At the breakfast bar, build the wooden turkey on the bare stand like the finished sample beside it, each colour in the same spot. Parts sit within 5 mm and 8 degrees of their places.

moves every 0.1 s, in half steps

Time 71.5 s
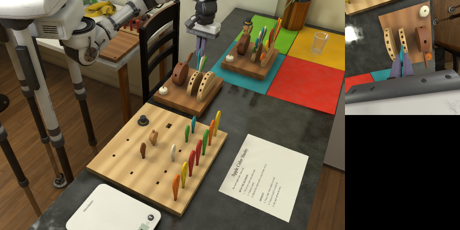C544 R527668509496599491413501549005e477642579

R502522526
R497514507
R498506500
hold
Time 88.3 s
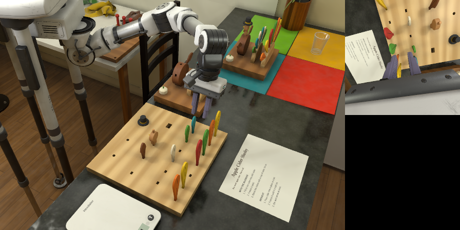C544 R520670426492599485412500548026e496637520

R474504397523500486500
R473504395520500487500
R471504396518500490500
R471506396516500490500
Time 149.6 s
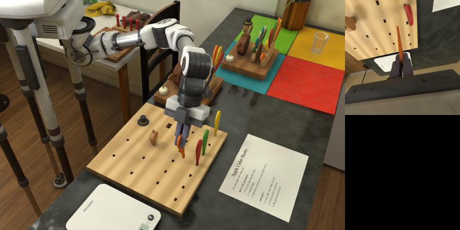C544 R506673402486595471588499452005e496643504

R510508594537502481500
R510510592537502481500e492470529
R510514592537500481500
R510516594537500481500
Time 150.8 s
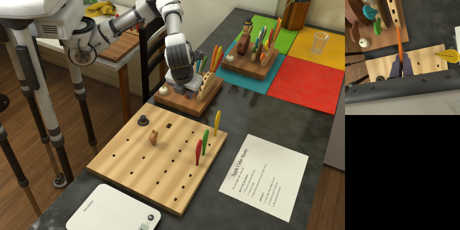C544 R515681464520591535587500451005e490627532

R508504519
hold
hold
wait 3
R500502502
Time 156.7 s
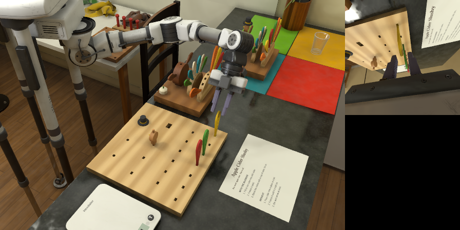C544 R538681441476585454588499452026e501659537

R500546500
R500536502
R500518502
R500506500
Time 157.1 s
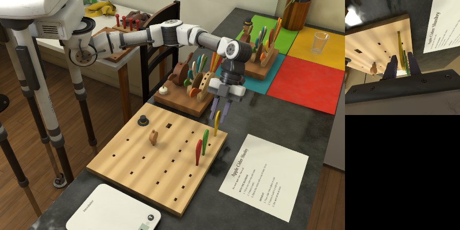C544 R538688441476585454588499452026e501662539

hold
R500500500500500500474
R500500500
hold
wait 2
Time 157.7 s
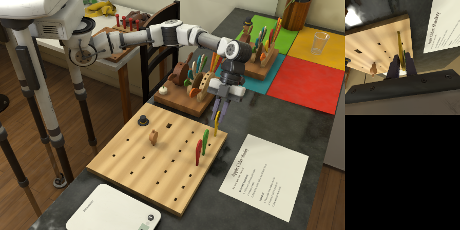C544 R538688441476585454588499452007e501662539

hold
hold
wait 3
R500486500
R500472502
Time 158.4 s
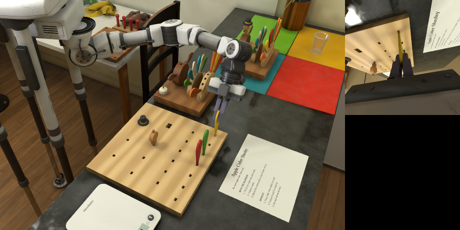C544 R538686441476585453588499452005e501662539

R496452507505500497500
R490440517511500493500
R483434531520500489500
R478438544530500487500
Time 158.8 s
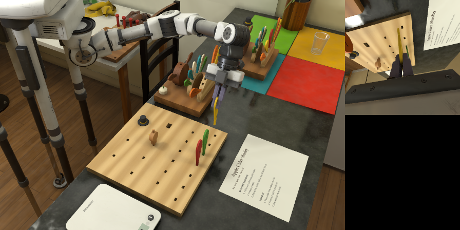C544 R535674445481591463588499452005e500653539

R477448549533502484500
R477460549533502484500
R477468549533500484500
R473474552535500482500
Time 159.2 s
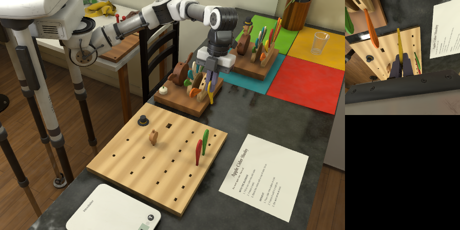C544 R530666456493599485587499451005e495639540

R466482555535500482500e475454516
R461490561533500484500
R460506565528500487500
R464520564524500488500
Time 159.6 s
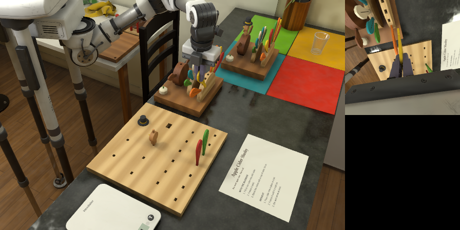C544 R522666469505600507587499451005e490630545

R479526548515500492500
R492522529508500498500
R500514510
hold
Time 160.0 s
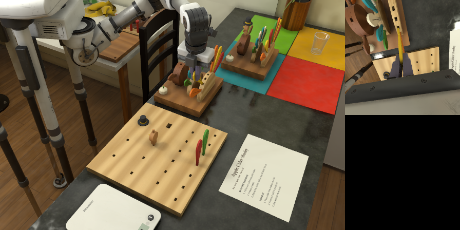C544 R521670474507599513587500451005e487629551

hold
R500498500
hold
R502500501
R503502503
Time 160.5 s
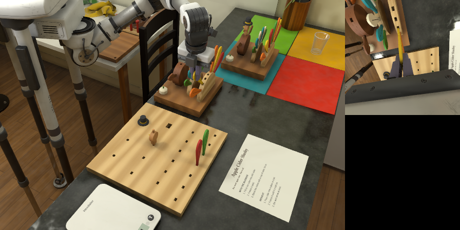C544 R521670474507599513587500451005e487629550

R503506505
R504508507
R504508507
R503508505
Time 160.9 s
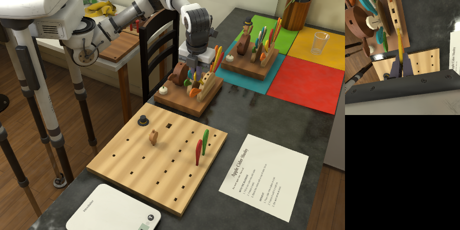C544 R522671475507599513587500451005e487630552

R503508505
R503508505
R502508508
R502508508
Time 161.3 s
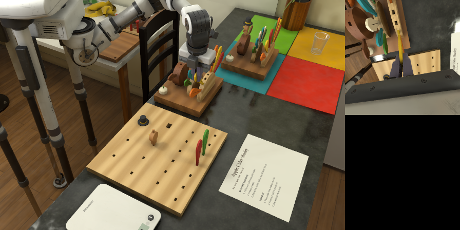C544 R522673477507599512587500451005e487631553

R503508505
R503508505
R503508505
R503508505
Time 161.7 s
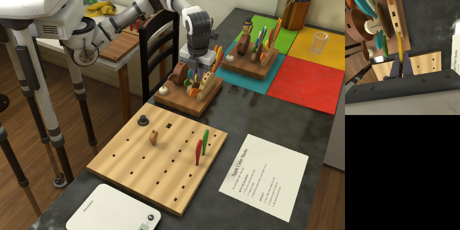C544 R523674478507599513587500451005e487632554

R503506505
R503506505
R501504506
R501502504
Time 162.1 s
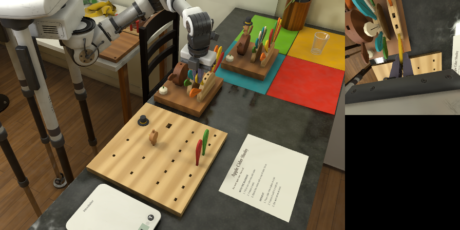C544 R523676479507599512587500451005e487632555

hold
hold
R500500500500500500517
hold
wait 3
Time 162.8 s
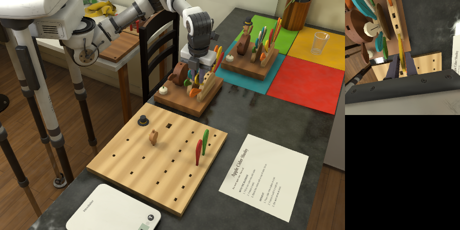C544 R524675479507599512587500451022e487633555

hold
hold
hold
R493494489
R486486475
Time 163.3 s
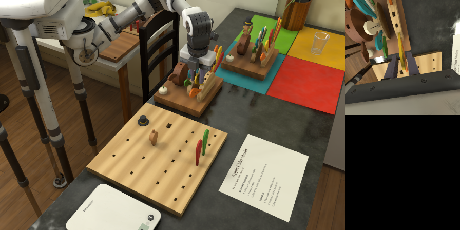C544 R523675477507599512587500451022e487632555

R477480446496500501500
R472480418491500504504e520498446
R478482400485500508500e526508436
R487488392480500511500
